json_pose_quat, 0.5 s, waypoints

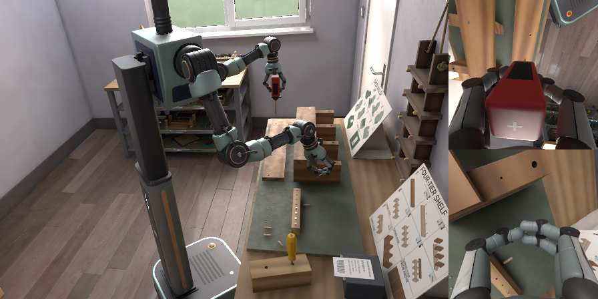R 502 -397 909, 33 -19 -92, 44 -84 33, 0, tips 0 -7 129, 12 4 130, -12 4 130. L 647 140 1090, 3 -4 -100, -82 57 -5, 35, tips 0 25 144, 12 -28 147, -12 -27 147. Base. Camera -381 -1300 1784, 37 78 -51, 87 -48 -10
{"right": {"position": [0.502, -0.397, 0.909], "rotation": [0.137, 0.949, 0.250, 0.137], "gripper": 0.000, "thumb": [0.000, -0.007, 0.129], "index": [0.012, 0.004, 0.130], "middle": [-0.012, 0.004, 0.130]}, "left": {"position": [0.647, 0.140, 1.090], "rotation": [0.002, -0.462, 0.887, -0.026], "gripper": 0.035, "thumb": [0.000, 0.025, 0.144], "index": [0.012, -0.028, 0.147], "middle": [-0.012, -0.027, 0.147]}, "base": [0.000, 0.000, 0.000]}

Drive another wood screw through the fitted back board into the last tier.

{"right": {"position": [0.506, -0.351, 0.964], "rotation": [0.216, 0.886, 0.275, 0.305], "thumb": [0.000, -0.006, 0.128], "index": [0.012, 0.003, 0.130], "middle": [-0.012, 0.001, 0.128]}, "left": {"position": [0.647, 0.140, 1.091], "rotation": [0.003, -0.462, 0.887, -0.026], "gripper": 0.020, "thumb": [0.000, -0.008, 0.128], "index": [0.012, 0.001, 0.136], "middle": [-0.012, 0.001, 0.135]}}
